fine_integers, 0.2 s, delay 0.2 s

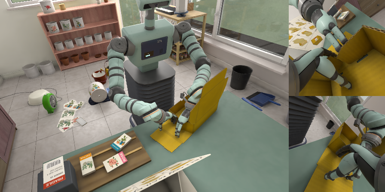R 561 -165 810, -5 5 -100, -18 98 6, 66, tips 13 0 105, 18 79 105, 4 79 106. L 607 -102 793, 1 -2 -100, -43 90 -2, 81, tips 13 11 103, 18 -89 104, 3 -92 105. Base. Camera 1093 -465 1467, -75 28 -60, 41 91 -9
56144,-16462,81047,2751,-30789,-850,6619,1259,24,10493,1826,7898,10482,361,7907,10554,60657,-10157,79315,-6936,30568,-297,8060,1287,1070,10319,1805,-8893,10428,287,-9181,10506,0,0,0

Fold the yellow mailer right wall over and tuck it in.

57755,-21193,81403,-952,-30875,37,6606,1265,11,10492,1755,7888,10566,276,7943,10470,59853,-9676,84755,-6973,30666,72,8060,1352,1126,10332,1798,-8911,10461,292,-9017,10585,5,0,0
